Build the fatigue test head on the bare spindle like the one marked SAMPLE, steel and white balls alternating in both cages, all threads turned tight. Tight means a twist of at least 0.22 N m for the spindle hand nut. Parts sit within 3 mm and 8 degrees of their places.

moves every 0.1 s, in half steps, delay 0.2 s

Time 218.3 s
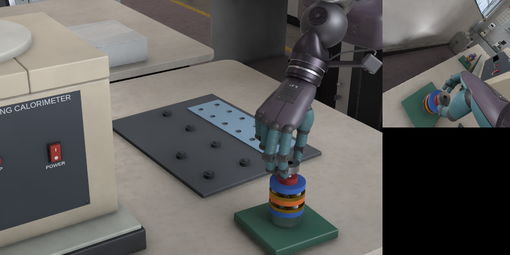C525 R543623474500600500447500415036t515519624i523571625m506569626r490540566l479539559e590502541

Ri500496500
R501498504t500503500i500499500m500497499
Rt501508499i500498499m500494499r500500498l500500499
Rt501513498i499495499m500492498r500500497l500500497
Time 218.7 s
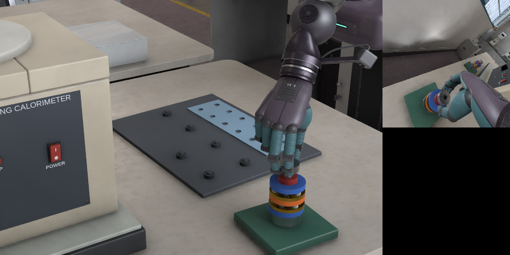C525 R543623474500600501451500413035t515518624i524568626m506568625r490540566l479539559e590502541

Rt501514497i499494498m500491497
R501498504497508499500r500500497
R501498504497530499500t500512498i499493498m500490497r500500497l501500498
R499498503498560501500l501501498
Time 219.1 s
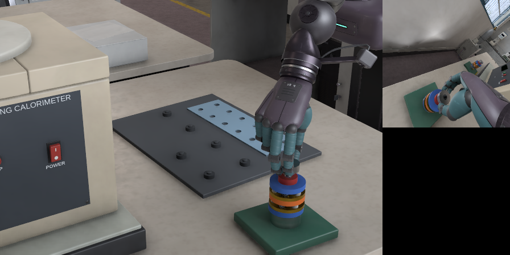C525 R543623474500600500451500413028t516524624i523567625m506567626r491540563l479539557e590502541

R498498501500594500500r500500497l500501498e474498505
R499498503500620500500t501511498r500500497l500500498
R501498504500634500500t501509498i500497500m499493498l500500498
R503498505502640499500t501512498r499501498l500501498e504550459
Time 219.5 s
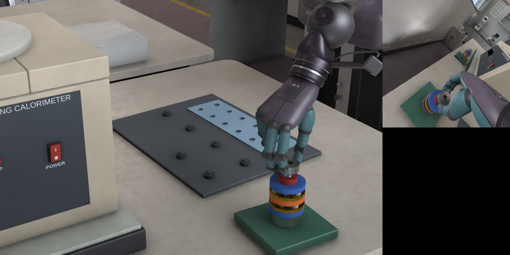C525 R543623474500600499418500443028t515522624i523565625m507565626r491540560l479540554e589502541

R503498505502640499500t502514497i500497499m499493497l500501498
R505500504502642499500t502515497i499496499r500501498
R504500502500640500500m500492497r500501499l500501499
R504498502500640500500r500501499
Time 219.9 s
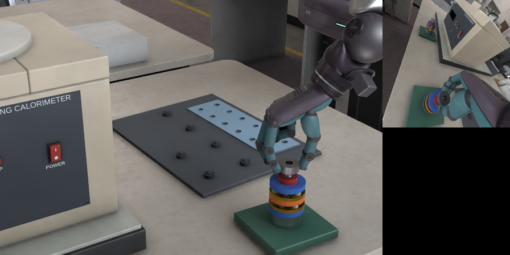C525 R543623474500600500402500519028t515522624i524565625m506565626r490541557l479541552e589511534

R503498501500640500500r500502499e450614454
R503498501500632500500t501509498i500497499m500494498r500501500
R501500502500604500500t500502500i500499500m500498500r500499500
R501500502499560498500t500498500i500501500m500501500
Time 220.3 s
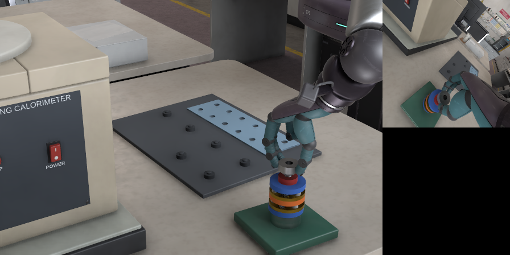C525 R543623474500600500445500583028t515523624i524566625m506566626r490542556l478542551e583528527

R500500500499502498500t500496500i500503500m500503499
R500500500499448498500t501493500i500508500m500508499r500500501l500499501
R500498500500402500500i500510500m500510499r500498503
R501496502498374501500t500498500i500506500m500507500r500499506l501497503
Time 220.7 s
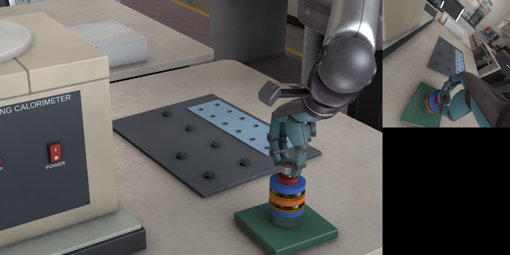C525 R543624474500600500458500591036t515519624i524570625m506570626r490541557l478542551e581532526

R499496503498360501500m500502500r500500504l501498506
R502496503498354501500r500500503e531398551
R501496502501352502500t500501500r500500502
R501496502499352503500t500506500i500495500m500495500r500500504l500500503
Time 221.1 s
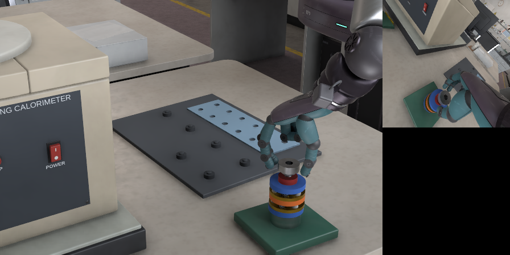C525 R543624474501600500408501539044t515517624i524576625m507576625r490540562l479539557e589515532

R503498501498352501500t500505500m500495500
R504498502498352501500t500505500i500495500m500495500
R503498505500352500500t500499500i500495500m500495500
R504498509500374500500i500495500m500495500
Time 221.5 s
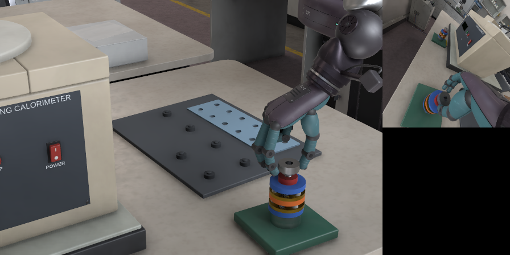C525 R543623473500600500415500448035t516520625i524571625m506571625r490540566l479539560e589503540

R502498511500440500500i500495500m500495500
R503498505499512498500i500495500m500495500
R503498501499578498500t500502500i500498500m500499500
R501498502500616500500t500507499i499496499m500497498r500501499l500500499
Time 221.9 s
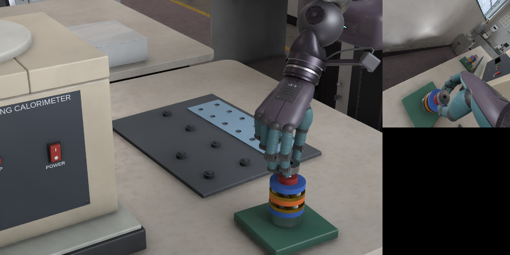C525 R543623474500600500434500425032t515519624i524567626m507567626r490540566l479539560e590502541

R501498504500634500500t500512498i499495498m500495497r500500497l500500497
R503500505500640500500t501516497i499494498m499494497l501500497
R503500505502642499500t502514497r500500497
R503500505502642499500t502515497i499494499m499493498r500500497l501501497
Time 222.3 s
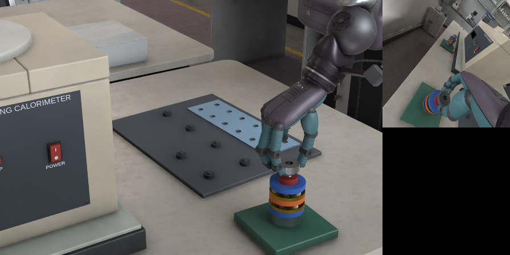C525 R543623474500600499402500478028t514522624i524564625m506565625r490540563l479539557e590506538

R503498505502642499500
R503498505500642500500m500492498r500500497
R505500504499642498500i499494498r500500497l500500498
R504500502499632498500t502509499i499496499m500495499r500500499
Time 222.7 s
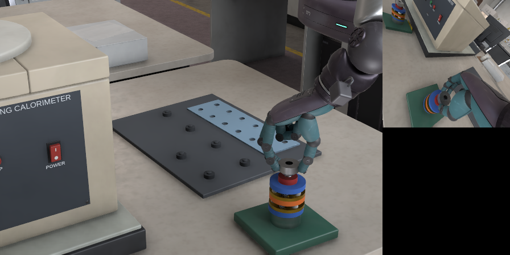C525 R543623474499600500417500556027t514523624i524564625m506566625r491540560l479540555e589519530

R504500502501604497500t500502500i500499500m500499500r500500501l500500501
R503500501501562497500t500498500i500501500m500501500
R503500501501504497500t500496500i500503500m500503500
R501500502500450500500t500493500i500508500m500507500r500500501e521462510
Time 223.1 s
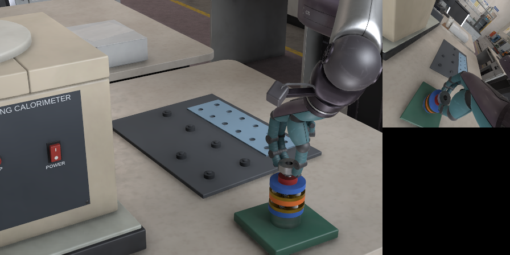C525 R543623474500600500465500594029t514522624i524566626m506568626r491540560l479540555e581534525

R502498503500402500500t501495500i500511499m500509499r500500502l500500502
R501498504498374501500t501498500m500507499l500499502
R502496503500360500500i500504500m500503500r500500502l500499503
R501496502500354500500i500500501r499500502l500500502
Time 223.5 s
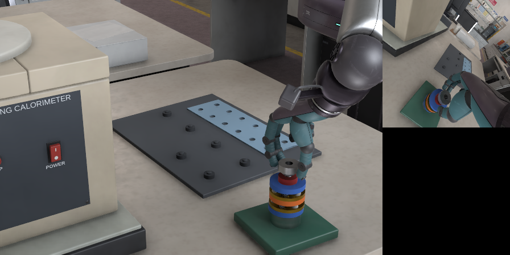C525 R543624474500600500431500572044t514517624i524576625m506576625r491540562l479540556e587524528

R501496502501352502500m500499500l500500502e518408553
R499496503498352501500i500499500r500500502
R502498503498354501500r500500502
R502498503498354501500t500505500i500494499m500495500l500500501
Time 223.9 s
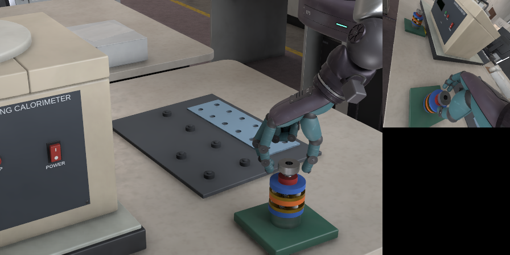C525 R543624474500600500400500497044t515517624i524576626m506576625r490540564l479539559e591508536

R503498505500354500500
R504498507500366500500i500495500
R503498508499408498500t500499500i500496500m500495500
Ri500496500
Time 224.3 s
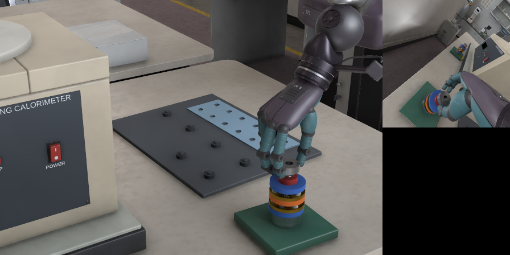C525 R543624474500600500434500425035t515521624i524571625m506571625r490540566l478539560e589502541

Ri500496500m500495500
Rt500503500i499500500m500499500
R501498504500500500500t501508499i499498500m500498499r500500499l501500499
Rt501513498i499496499m500496498r500500497l501500497
